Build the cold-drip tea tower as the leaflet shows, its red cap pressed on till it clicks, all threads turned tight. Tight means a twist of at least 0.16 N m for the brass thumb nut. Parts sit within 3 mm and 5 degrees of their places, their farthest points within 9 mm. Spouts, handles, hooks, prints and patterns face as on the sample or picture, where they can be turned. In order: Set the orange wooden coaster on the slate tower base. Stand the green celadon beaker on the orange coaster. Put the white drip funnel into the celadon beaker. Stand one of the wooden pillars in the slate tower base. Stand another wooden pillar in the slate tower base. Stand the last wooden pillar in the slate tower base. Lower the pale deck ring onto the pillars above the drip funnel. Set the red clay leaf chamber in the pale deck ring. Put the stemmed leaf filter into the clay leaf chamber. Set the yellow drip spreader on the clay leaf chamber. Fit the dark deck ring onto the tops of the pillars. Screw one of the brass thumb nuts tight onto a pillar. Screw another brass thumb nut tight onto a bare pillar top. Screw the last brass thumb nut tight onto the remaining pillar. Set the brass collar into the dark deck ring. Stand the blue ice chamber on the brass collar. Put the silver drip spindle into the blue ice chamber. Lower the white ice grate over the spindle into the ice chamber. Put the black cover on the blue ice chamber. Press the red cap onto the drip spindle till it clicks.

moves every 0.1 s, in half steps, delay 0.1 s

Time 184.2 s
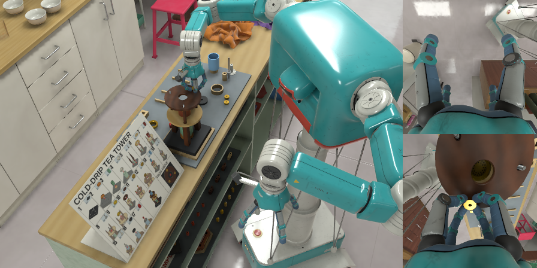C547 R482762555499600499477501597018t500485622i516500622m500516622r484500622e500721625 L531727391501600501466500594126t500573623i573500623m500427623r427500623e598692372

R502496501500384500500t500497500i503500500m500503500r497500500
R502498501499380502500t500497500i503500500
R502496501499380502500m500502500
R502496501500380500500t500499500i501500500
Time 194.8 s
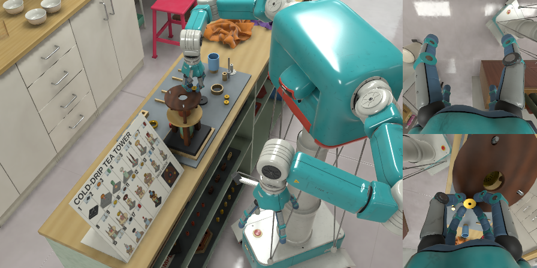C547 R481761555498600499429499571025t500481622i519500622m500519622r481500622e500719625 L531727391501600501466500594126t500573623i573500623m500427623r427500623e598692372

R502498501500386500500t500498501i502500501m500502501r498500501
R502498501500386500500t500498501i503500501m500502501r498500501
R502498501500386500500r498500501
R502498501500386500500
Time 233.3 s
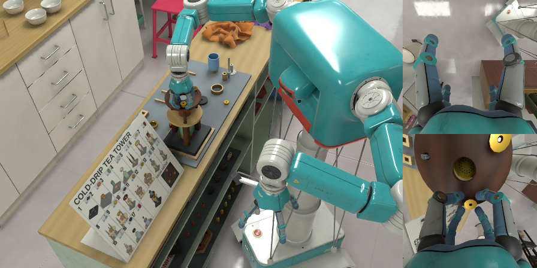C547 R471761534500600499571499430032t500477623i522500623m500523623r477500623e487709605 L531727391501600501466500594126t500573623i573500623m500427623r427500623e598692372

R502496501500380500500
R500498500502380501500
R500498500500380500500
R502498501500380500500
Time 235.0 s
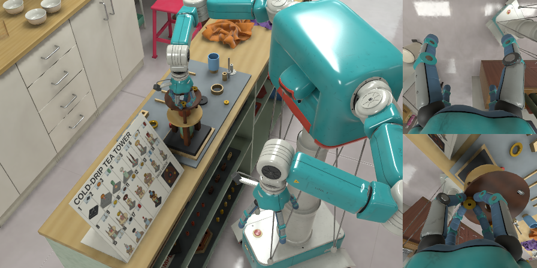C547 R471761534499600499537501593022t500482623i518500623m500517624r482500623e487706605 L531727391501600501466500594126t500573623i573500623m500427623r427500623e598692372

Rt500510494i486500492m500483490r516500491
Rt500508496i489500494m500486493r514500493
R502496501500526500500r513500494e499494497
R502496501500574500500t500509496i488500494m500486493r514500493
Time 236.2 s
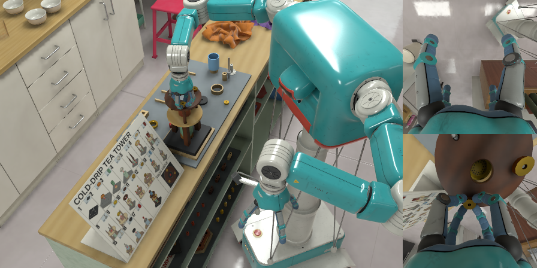C547 R471761534499600499588500453018t500484622i515500622m500515622r484500622e487708605 L531727391501600501466500594126t500573623i573500623m500427623r427500623e598692372

R502496501500620500500
R502498501498620499500
R502498501498622499500r516500492
R503496499500622500500
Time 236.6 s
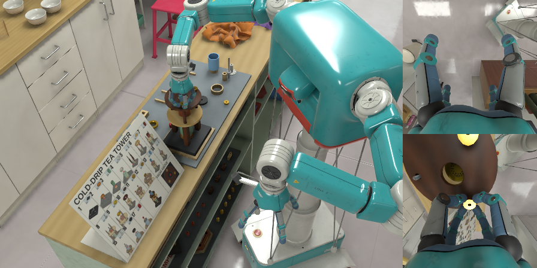C547 R471761534499600498519498402018t500484622i515500622m500515622r484500622e488710605 L531727391501600501466500594126t500573623i573500623m500427623r427500623e598692372

R503498499500622500500e501506498
R502498501500622500500
R501496503500622500500t500511495i485499492m500483491r517499491
R502496501498620499500t500510495i486499493m500484492r516499492
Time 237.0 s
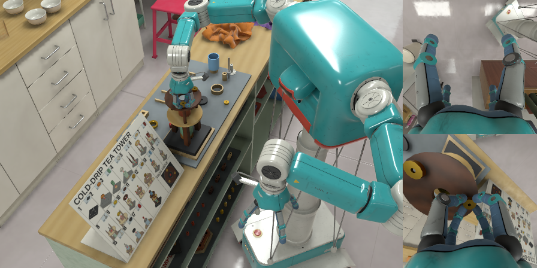C547 R471761534499600499435498424018t500484622i515500622m500515622r484500622e488712605 L531727391501600501466500594126t500573623i573500623m500427623r427500623e598692372

R502498501498622499500i486499493r516499492
R502498501500620500500i486499493
R503498499500622500500
R503498499500622500500i487499493r515499492e502510496
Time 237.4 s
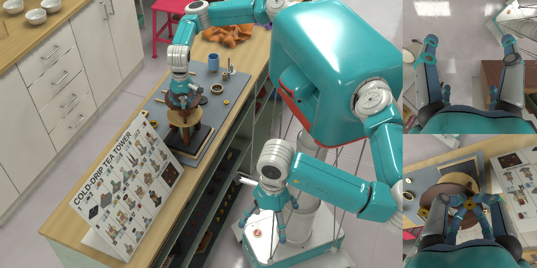C547 R471761534498600499400499502018t500484622i515500622m500515623r484500622e489715605 L531727391501600501466500594126t500573623i573500623m500427623r427500623e598692372

R502498501500622500500i486499493m500483491r516499492
R502498501498620499500t500511494i485499492m500482490r517499491
R502498501498620499500i485499492r517499491
R502498501500620500500t500512494i484499491r518499490
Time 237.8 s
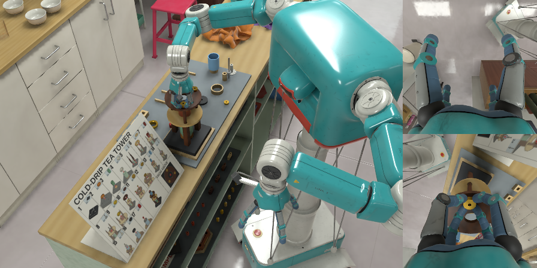C547 R471762534499600499439500579018t500484622i515500622m500515623r484500622e489718604 L531727391501600501466500594126t500573623i573500623m500427623r427500623e598692372

R502498501500594500500i484499491m500481489r518499490
R502498501500548500500
R502496501500514500500t500512493i482499490m500480488r520499489
Rt500510495i486499493m500484491r516499492
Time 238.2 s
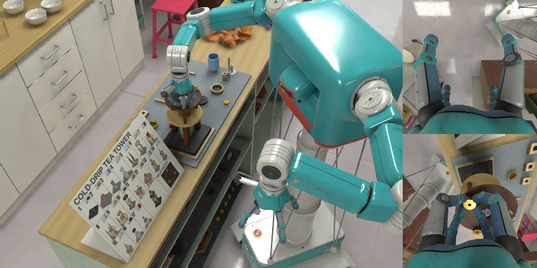C547 R471762534499600499488501599018t500484622i515500621m500515622r484500622e490722603 L531727391501600501466500594126t500573623i573500623m500427623r427500623e598692372

Rt500509495i487499493m500485492r515499492
R502498501500496500500t500505498i493500497m500492497r508500497
R502498501500488500500t500501500i499500500m500499500r501500500
R502496501500460500500t500499500i501500500m500501500r499500500
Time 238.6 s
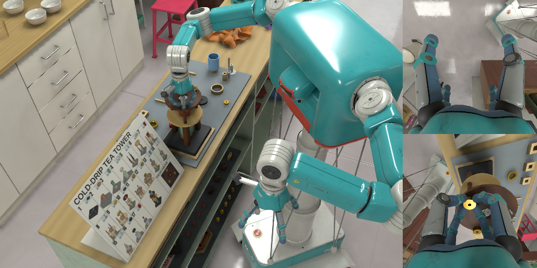C547 R471762534499600499486501599019t500484622i516500622m500516623r484500622e490722603 L531727391501600501466500594126t500573623i573500623m500427623r427500623e598692372

R502498501500420500500t500497500i502500500m500502500r498500500
R502498501499392502500i503500499m500502499r497500499e495478507
R502496501499382502500
R502494501500380500500i501500500
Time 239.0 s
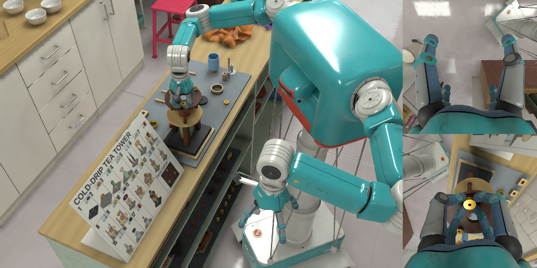C547 R471761534499600499432500573024t500481622i518500622m500518623r481500622e489719604 L531727391501600501466500594126t500573623i573500623m500427623r427500623e598692372

R502496501500380500500t500499500i502500501m500504500r498500500
R500498500500380500500t500498501i502500502m500504501r498500501
R502498501500380500500t500498501i503500501r498500501
R502498501500380500500t500498501r498500501
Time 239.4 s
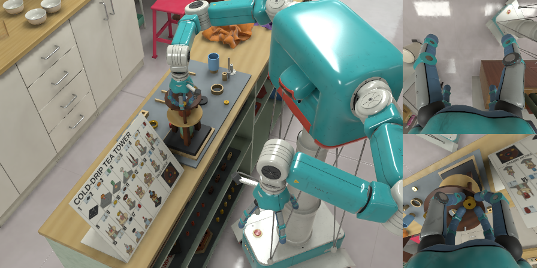C547 R471761534499600499400499494028t500479623i521500623m500521623r479500622e489715605 L531727391501600501466500594126t500573623i573500623m500427623r427500623e598692372

R502496501499380502500
R502496501499380502500
R502498501500380500500
R500498500502382501500
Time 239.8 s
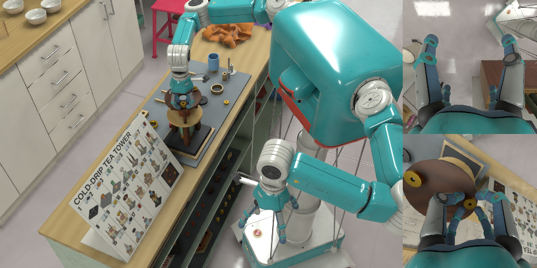C547 R471761534499600498441498420031t500478623i522500623m500522623r478500623e488713605 L531727391501600501466500594126t500573623i573500623m500427623r427500623e598692372

R500498500502380501500
R502496501500380500500e497482501
R502496501500380500500
R502496501499380502500
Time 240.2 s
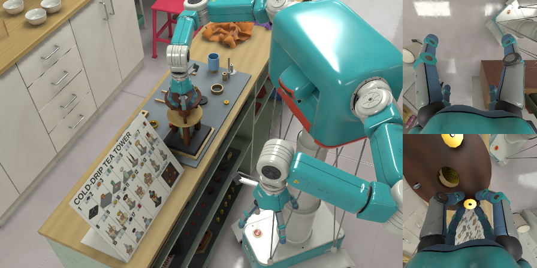C547 R471761534499600499524499403031t500478623i522500623m500522623r478500623e488710605 L531727391501600501466500594126t500573623i573500623m500427623r427500623e598692372

R502498501500380500500
R502498501500380500500
R502498501500380500500
R502498501499380502500
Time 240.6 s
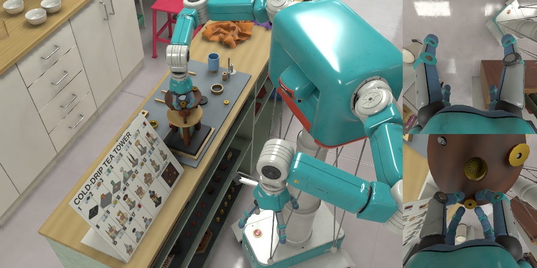C547 R471761534500600499590500457031t500478623i522500623m500522623r478500623e487708605 L531727391501600501466500594126t500573623i573500623m500427623r427500623e598692372

R502496501499380502500
R502496501500380500500
R502496501502380501500
R502498501502382501500
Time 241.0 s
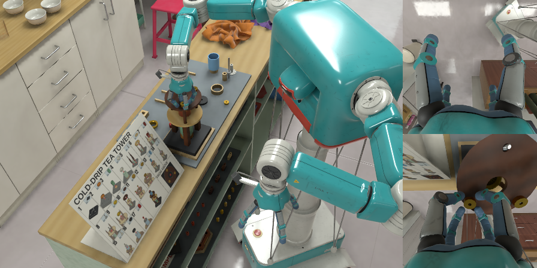C547 R471761534500600499591501542031t500478623i522500623m500522623r478500623e487707605 L531727391501600501466500594126t500573623i573500623m500427623r427500623e598692372

R502498501500380500500
R502498501500406500500
R500496500499452502500
hold
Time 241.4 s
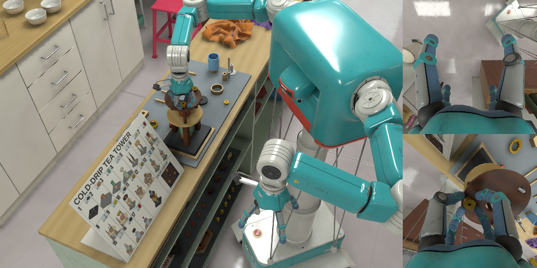C547 R471761534499600500539501592031t500478623i522500623m500522623r478500623e487706605 L531727391501600501466500594126t500573623i573500623m500427623r427500623e598692372

hold
R502498501
Rt500505500i496500500m500495500r505500500
hold
Rt500506500i496500500m500495500
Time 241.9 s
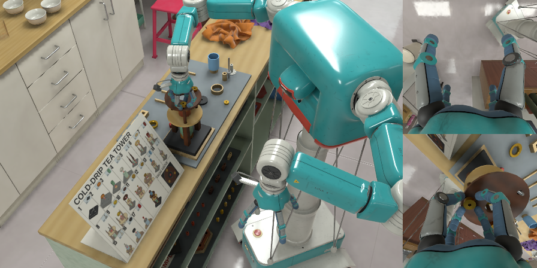C547 R471761534499600499537501593027t500480623i521500623m500520623r479500623e487705605 L531727391501600501466500594126t500573623i573500623m500427623r427500623e598692372

Rt500504500i496500500m500495500r505500500
Ri496500500
Rt500504498i496500499m500494498r505500498
Rt500510495i488500494m500485492r514500493
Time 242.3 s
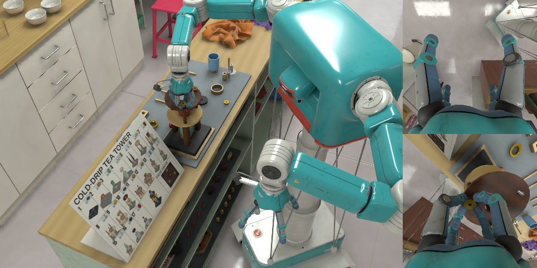C547 R471761534499600499537501593020t500484624i517500623m500517624r483500624e487705605 L531727391501600501466500594126t500573623i573500623m500427623r427500623e598692372

Rt500515491i482500489m500479487r520500488
R502498501500526500500t500510495i488500494m500485492r514500493
R502496501500574500500i491500495m500487493r512500494e499498497
R502496501498608499500i490500495m500486493r513500493
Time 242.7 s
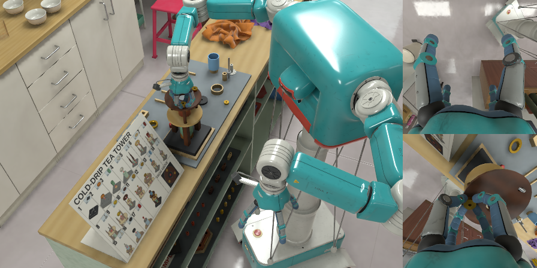C547 R471761534499600499550501586018t500485623i515500622m500516623r484500623e487706605 L531727391501600501466500594126t500573623i573500623m500427623r427500623e598692372

R502498501498620499500t500510495
R502498501500622500500
R502498501500620500500
R502498501500620500500i488500494m500485492
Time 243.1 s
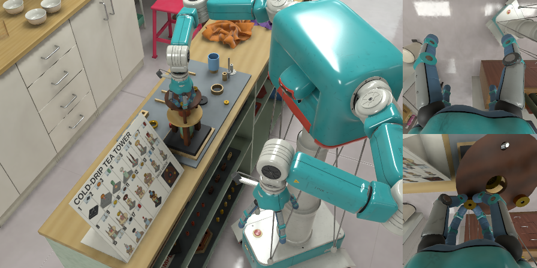C547 R471762534499600499599501517018t500485623i516500622m500516623r484500622e487707605 L531727391501600501466500594126t500573623i573500623m500427623r427500623e598692372

R502496501500620500500e500504500
R502498501500622500500
R502498501498622499500
R502498501498622499500
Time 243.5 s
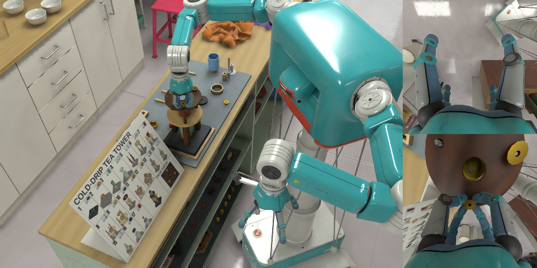C547 R471762534499600499576500435018t500485623i516500622m500516623r484500622e487708605 L531727391501600501466500594126t500573623i573500623m500427623r427500623e598692372

R502498501500622500500r514500493
R502498501501622498500
R502498501500620500500t500512493i486500493m500482490r516500491
R502498501500622500500t500511494i488500494m500485492r514500493e502506501
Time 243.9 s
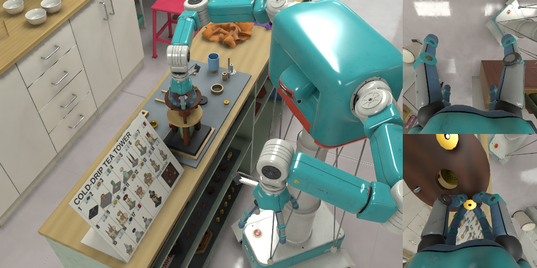C547 R471762534499600499496499400018t500485623i516500622m500516623r484500622e488711605 L531727391501600501466500594126t500573623i573500623m500427623r427500623e598692372

R502498501500622500500
R502498501498620499500t500512494i487500493m500483491r516500492
R502498501498620499500t500511494r515500492
R502498501500622500500
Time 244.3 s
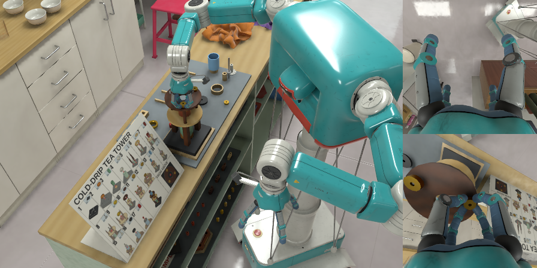C547 R471762534499600498420498440017t500485623i515500622m500516623r484500622e488713605 L531727391501600501466500594126t500573623i573500623m500427623r427500623e598692372

R502498501500622500500i487500494
R502498501500622500500t500512494i486500493m500482490r516500491
R502498501500622500500i487500494m500483491r515500492e502510496
R502498501500622500500
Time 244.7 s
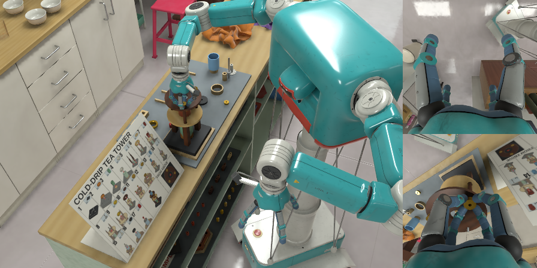C547 R472762534499600499406499535017t500485623i515500622m500516623r484500622e489717604 L531727391501600501466500594126t500573623i573500623m500427623r427500623e598692372

R500498500500620500500
R502498501500622500500
R502498501500622500500
R502498501500594500500i486500493m500482490r516500492
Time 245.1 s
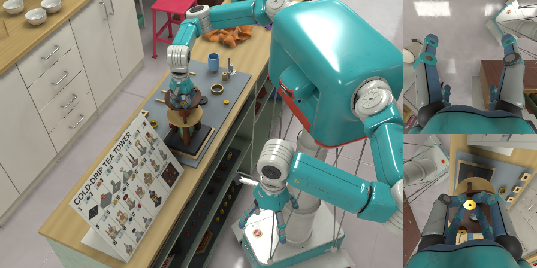C547 R471762534499600499458500591018t500485623i516500622m500516623r484500622e490719604 L531727391501600501466500594126t500573623i573500623m500427623r427500623e598692372

R502498501500548500500i487500494m500483491r515500492
hold
hold
R502498501500492500500t500509496i490500496m500487494r511500495
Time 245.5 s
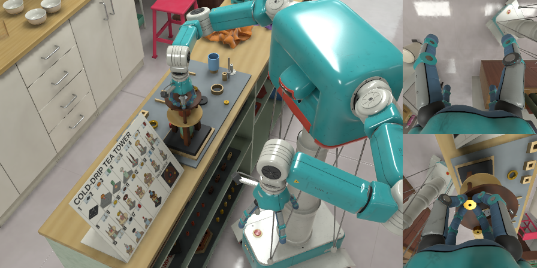C547 R471762534499600499489500599018t500485623i516500622m500516623r484500622e490722603 L531727391501600501466500594126t500573623i573500623m500427623r427500623e598692372

R502498501500476500500t500503498i497500498m500495498r504500498
R502496501500440500500t500499500i501500500m500501500r499500500
R502496501500402500500t500498500i502500500m500502500r498500500e495480507
R502496501500384500500t500497500i503500500m500503500r497500500
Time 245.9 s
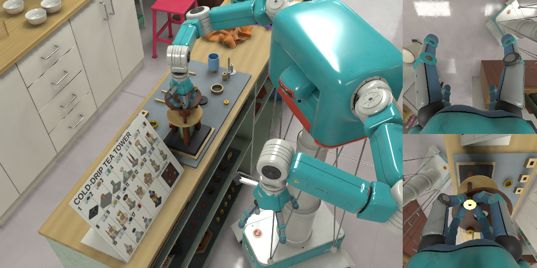C547 R471762534499600500459500591021t500483623i517500622m500517623r483500623e490721603 L531727391501600501466500594126t500573623i573500623m500427623r427500623e598692372

R502496501500380500500t500496500i504500500m500504500r496500500
R502496501500382500500
R502498501499380502500t500497500
R500498500499380502500m500502500
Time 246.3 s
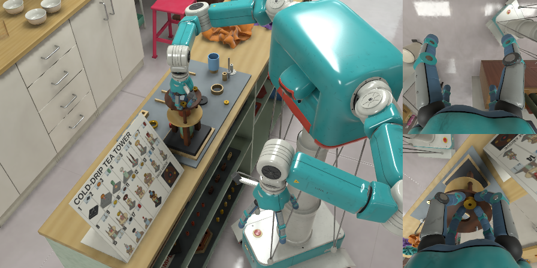C547 R472761534499600499404499527028t500480623i520500622m500521623r479500623e489717604 L531727391501600501466500594126t500573623i573500623m500427623r427500623e598692372

R500498500500380500500i501500501r499500500
R502496501500380500500t500499500i501500501
R502496501500380500500i501500501
R502498501500382500500i501500500
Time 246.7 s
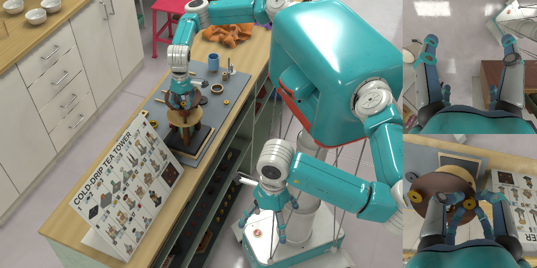C547 R471761534499600498418498443031t500478623i522500623m500522623r478500623e488714605 L531727391501600501466500594126t500573623i573500623m500427623r427500623e598692372

R500498500500382500500e497480503
R502498501500380500500
R502496501501380503500
R502496501500380500500
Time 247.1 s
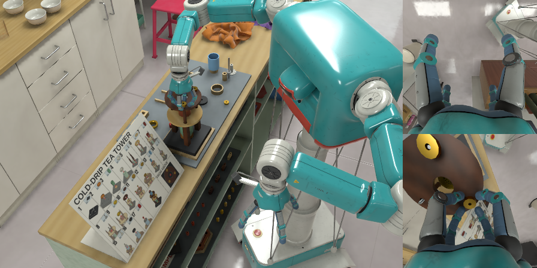C547 R471762534499600498492498400031t500478623i522500623m500522623r478500623e488711606 L531727391501600501466500594126t500573623i573500623m500427623r427500623e598692372

R502496501500380500500
R502498501500380500500
R502498501499380502500
R500496500499380502500
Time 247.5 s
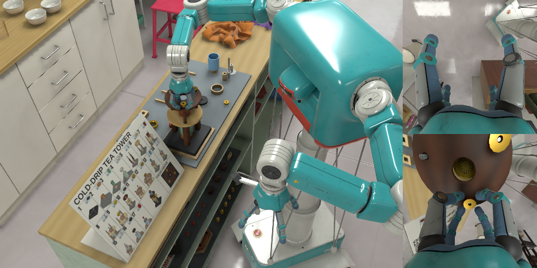C547 R472762534500600498571499430031t500478623i523500623m500522623r478500623e488709605 L531727391501600501466500594126t500573623i573500623m500427623r427500623e598692372

R502496501501380503500
R502498501502382501500
R502498501500380500500
R502498501500380500500
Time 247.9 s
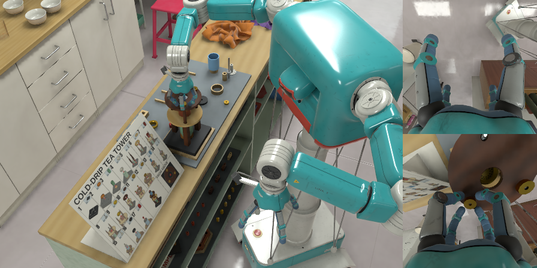C547 R471762534500600499599500510031t500478623i523500623m500522623r478500623e487707605 L531727391501600501466500594126t500573623i573500623m500427623r427500623e598692372

R502496501500380500500
R502496501500380500500
R502498501499390502500e499488502
R502498501499428502500
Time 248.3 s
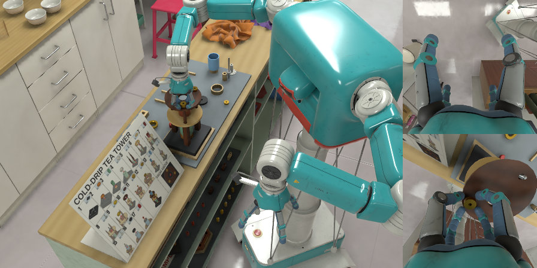C547 R471761534500600499556501583031t500478623i523500623m500522623r478500623e487706605 L531727391501600501466500594126t500573623i573500623m500427623r427500623e598692372

hold
hold
hold
Rt500505500i495500500m500495500r504500500
hold
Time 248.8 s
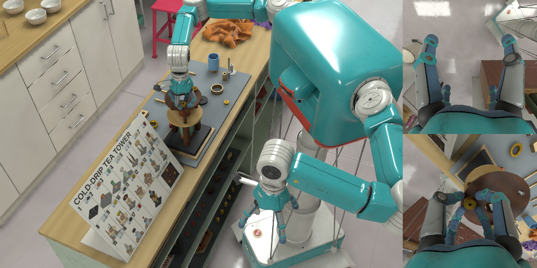C547 R471761534499600499537501593031t500478623i522500623m500522623r478500623e487705605 L531727391501600501466500594126t500573623i573500623m500427623r427500623e598692372

Rm500495500r504500500
Rt500505500i495500500m500495500r504500500
Rt500501500i499500500m500498500r501500500
Rt500507497i489500495m500488494r510500495
Rt500515491i478500486m500477485r522500487
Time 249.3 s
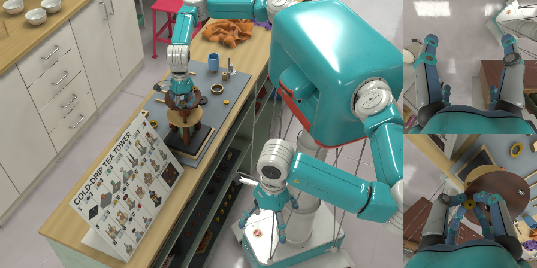C547 R471761534499600499537501593021t500483623i517500623m500518624r482500623e487705605 L531727391501600501466500594126t500573623i573500623m500427623r427500623e598692372

Rt500519488i473500481m500472480r527500482
R500496500500526500500i475500484m500474483r525500484
R500496500500572500500i474500483m500473482r526500483
R502496501500606500500t500519487i473500481m500471480r528500481
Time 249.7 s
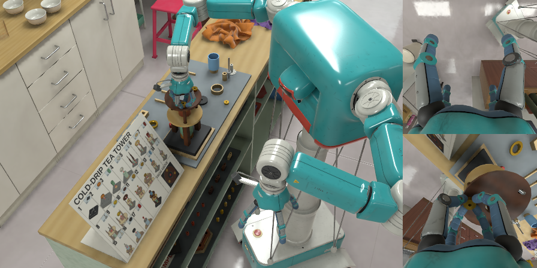C547 R471762534499600499544501590017t500485622i515500621m500515622r485500622e487705605 L531727391501600501466500594126t500573623i573500623m500427623r427500623e598692372

R502496501500620500500t500520487i472500480m500470479r528500480
R502496501500622500500
R502496501500622500500t500520487i471500480m500469478r529500480
R503496499500622500500i471500479r529500479
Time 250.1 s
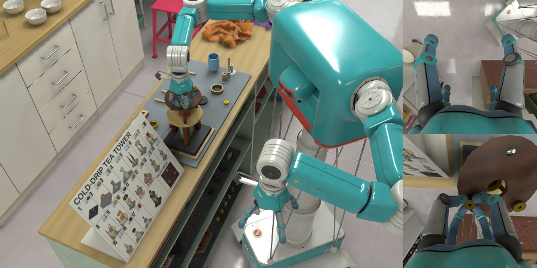C547 R471762534499600499596501529016t500486622i515500621m500515622r485500621e487707605 L531727391501600501466500594126t500573623i573500623m500427623r427500623e598692372

R501496498500622500500e500502500
R500496500500622500500
R502496501500622500500
R502496501500620500500
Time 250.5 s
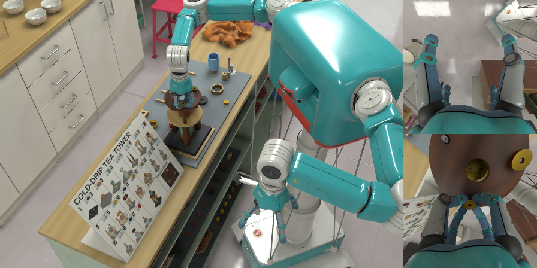C547 R471762534500600499582500443016t500486622i515500621m500515622r485500621e487708605 L531727391501600501466500594126t500573623i573500623m500427623r427500623e598692372

R502496501500620500500
R502496501500620500500
R503496499500622500500
R503496499500622500500
